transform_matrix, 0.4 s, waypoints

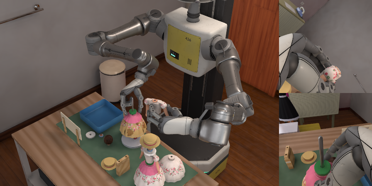R 602 109 185, 30 49 -82, 85 -52 0, 30, tips 13 18 134, 16 81 136, 7 47 80, -11 43 71. L 724 363 424, -30 -95 -7, -96 30 -1, 24, tips 15 -28 134, 25 -68 135, 7 -70 135, -11 -47 60. Base. Camera 1463 1016 1239, -56 -56 -61, -70 71 -1
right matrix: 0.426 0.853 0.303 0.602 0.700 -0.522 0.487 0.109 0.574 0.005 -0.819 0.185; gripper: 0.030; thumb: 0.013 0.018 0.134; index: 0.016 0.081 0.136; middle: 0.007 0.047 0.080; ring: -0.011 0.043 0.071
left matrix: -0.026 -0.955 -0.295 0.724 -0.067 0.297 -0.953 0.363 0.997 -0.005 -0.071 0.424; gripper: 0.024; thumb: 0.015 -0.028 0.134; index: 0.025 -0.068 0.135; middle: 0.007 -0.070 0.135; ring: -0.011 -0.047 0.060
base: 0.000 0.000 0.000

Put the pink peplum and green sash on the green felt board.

right gripper: 0.002; thumb: 0.015 0.033 0.134; index: 0.016 0.068 0.136
left matrix: -0.026 -0.955 -0.295 0.724 -0.067 0.296 -0.953 0.363 0.997 -0.005 -0.071 0.424; gripper: 0.009; thumb: 0.009 -0.046 0.129; index: 0.024 -0.063 0.133; middle: 0.006 -0.059 0.131; ring: -0.011 -0.046 0.060
